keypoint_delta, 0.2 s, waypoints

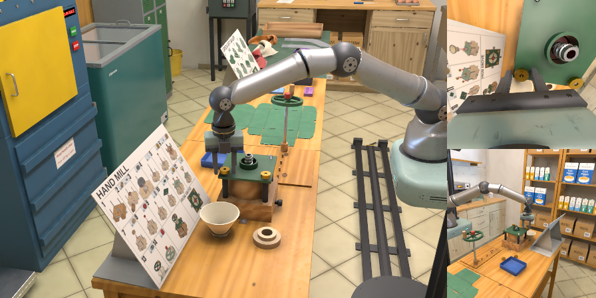R -11 690 1205, 0 100 0, 100 0 5, 42. Base. Camera 851, -1 46 89, 100 2 0

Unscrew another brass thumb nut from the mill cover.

R501500500540499505456500495 B500500500
